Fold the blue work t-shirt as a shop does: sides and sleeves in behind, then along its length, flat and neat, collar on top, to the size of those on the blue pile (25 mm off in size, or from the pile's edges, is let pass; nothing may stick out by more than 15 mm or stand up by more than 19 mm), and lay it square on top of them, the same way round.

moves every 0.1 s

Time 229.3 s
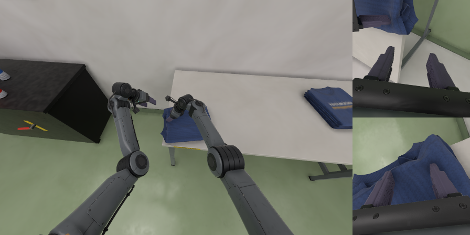C557 R489671362455588515531500595066e540602272 L460646369543585530410542509060e458621272 E506557

R500484498
R501485498500500501500
R503486497
R506486495500500502500
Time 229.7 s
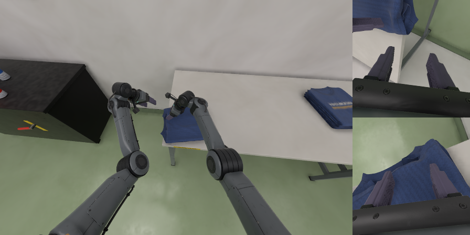C557 R489663361455588515531500595066e540606271 L460646369543585530410542509060e458621272 E506557

R510487493500499502500
R514488491501499502500
R517490490501500502500
R518492490500500502500
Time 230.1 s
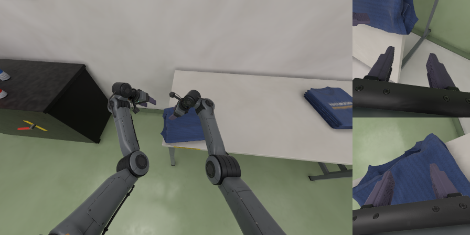C557 R495658357452586516531499595066e540613267 L460646369543585530410542509060e458621272 E506557

R518493490
R518494490500500501500
R518496491500500501500
R516498492500500501500e492505495
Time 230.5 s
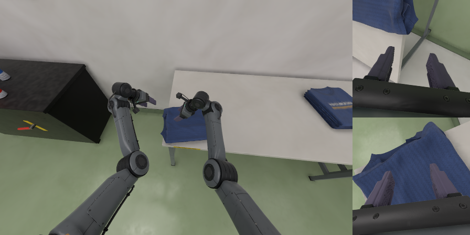C557 R503655353450585517531499595066e539617264 L460646369543585530410542509060e458621272 E506557

R508499495e493503496
R502500498
hold
hold
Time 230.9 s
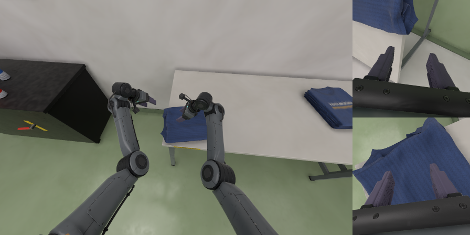C557 R505655352450585517531500595066e537618263 L460646369543585530410542509060e458621272 E506557

hold
B500491500
B500476500
R504500500 B500461499
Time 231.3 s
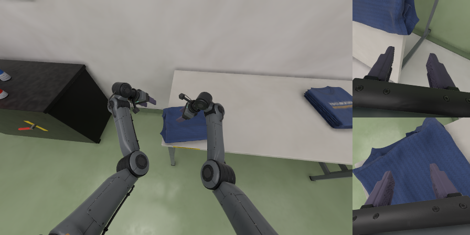C557 R505655352450585517531500595066e538618263 L459646369543585530410542509060e459621272 E506557

B499452499
B499451499
B500459499
B500472500
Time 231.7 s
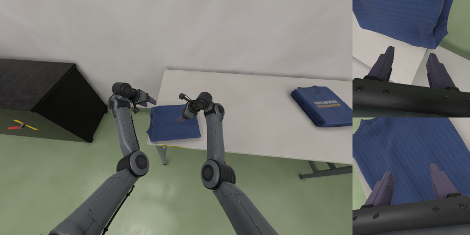C557 R506655352450585517531500595066e537618263 L460647369543585530410543509060e458621272 E506557

hold
hold
hold
hold
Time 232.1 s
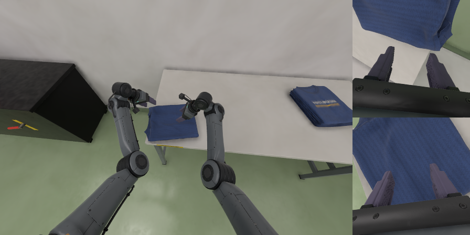C557 R505655352450585517531500595066e537618263 L459646369543585530410542509060e459621272 E506557

hold
hold
hold
hold
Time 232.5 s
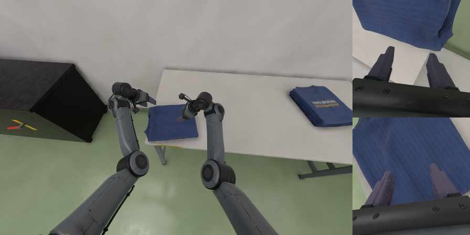C557 R505655352450585517531500595066e537618263 L460646369543585530410542509060e458621272 E506557

hold
R500497502501500500500
R499493505503499499500
R498489508505498498500
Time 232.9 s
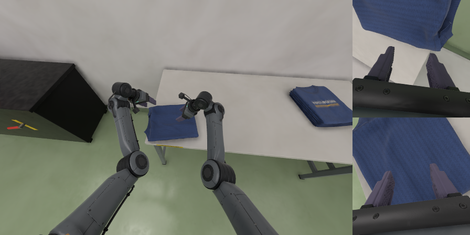C557 R505654353450585518530498595066e537617263 L460646369543585530410542509060e458621272 E506557

R497485510507497498500
R496480512509496497500e505495505
R493476514511495496500e507493507
R491473515513494496500e507492507
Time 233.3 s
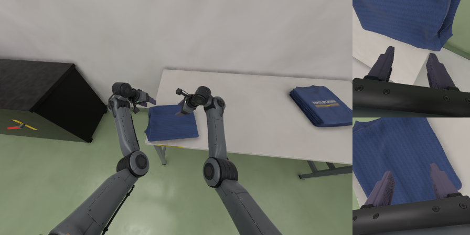C557 R503645358453584526524483596066e539615265 L460646369543585530410542509060e458621272 E506557

R488469515514493496500e507491507
R486468514515491495500e507490508
R482466512516489494500e507490508
R480467510517488494500e508490508
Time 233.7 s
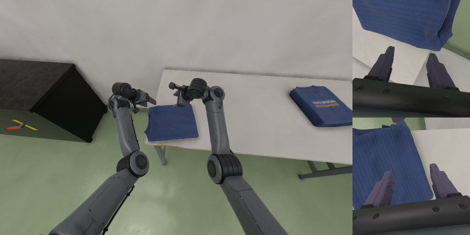C557 R497631364455580539509460591066e542611269 L460646369543585530410542509060e458621272 E506557

R476468507517487494500e509488509
R474472502516485492500e510487509
R472475497516484491500e510487508
R472481494515483491500e511486508
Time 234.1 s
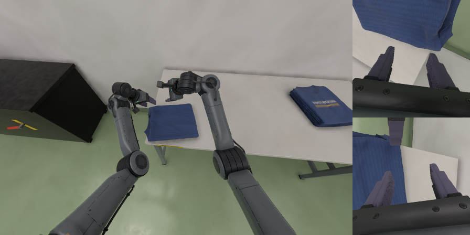C557 R485618365455575549484439578066e546605272 L460646369543585530410542509060e458621272 E506557

R472489490513481490500e511485508
R473497486512480489500e512486507
R476505482510480489500e513486507
R480513480508480488500e513486506
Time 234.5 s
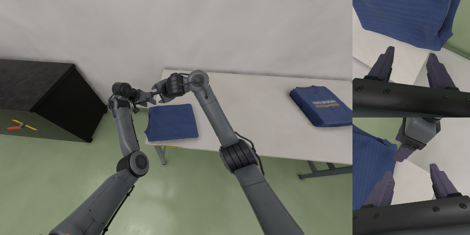C557 R473617359453573549453432556066e552599276 L460646369543585530410542509060e458621272 E506557

R486521478506480487500e513485506
R492528477504480487500e513486505
R500533477502481486500e513487504
R507536477500483486500e512487504
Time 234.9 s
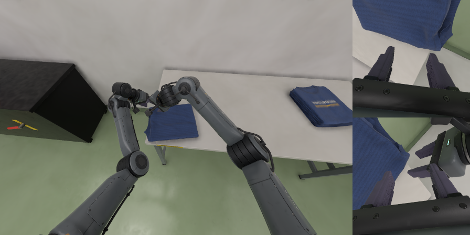C557 R470629350455579541426441533066e557593278 L460646369543585530410542509060e458621272 E506557

R514536479499486486500e512486504
R522535482498489485500e511483504
R528533486497491485500e509481504
R532530490497493485500e508482503
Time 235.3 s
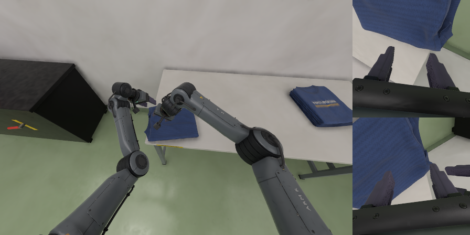C557 R479644342467589532410460519066e562586280 L460646369543585530410542509060e458621272 E506557

R535525492498496485500e506481503
R537521494498498486500e505481503
R538517497498499487500e505483502
R537514499498500488500e504486501
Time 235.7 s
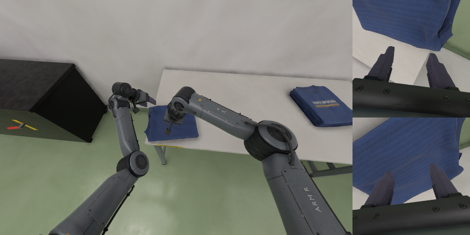C557 R495654339486595528403481516066e565578281 L460646369543585530410542509060e458621272 E506557

R535511499499501489500e504486501
R532509500499501490500e502486501
R527506500499501492500e503491500
R521504500499501494500e502494500
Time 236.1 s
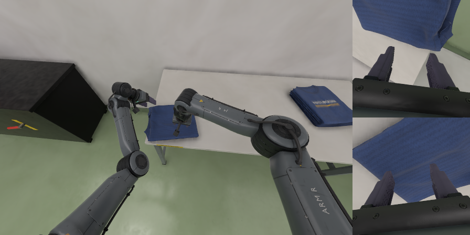C557 R509658339500596526402495517066e567573281 L460646369543585530410542509060e458621272 E506557

R516503500499501496500e502495500
R509502500499500497500e499495500
R504500500
hold
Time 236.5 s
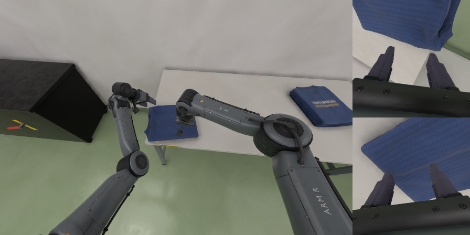C557 R513659339505597525402500518066e567571281 L460646369543585530410542509060e458621272 E506557

hold
R500501500501501500500 L501502500501503501500
R499502500 L502504500501506502500
R500503500501500500500 L503505500501508503500
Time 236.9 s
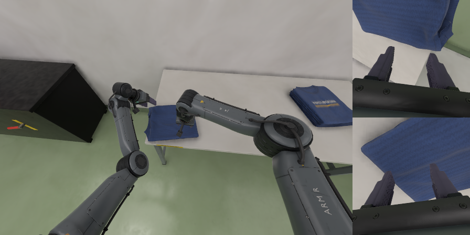C557 R513659339505596526402500519066e567572281 L460647369543585529410541514060e458621272 E506557

R500503500502500500500 L503506500502509503500
R500503500502501499500 L503507500502510503500
R500504500501501499497 L503508500502510504500
R499504500502501500500 L503507501502511504500
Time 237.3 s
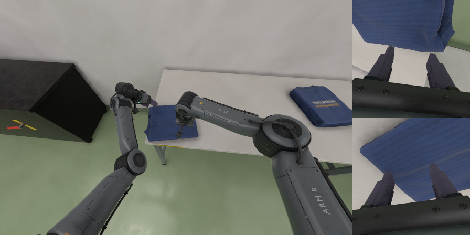C557 R513661339506596528402500519066e567572281 L462650369543587525411535528060e456621273 E506557

R500504500 L504508500502512504500
R501504500502501499500 L504508500502513504500
R500504500502501499500 L504509500503513505500
R499504499502501500500 L504509500503513505500
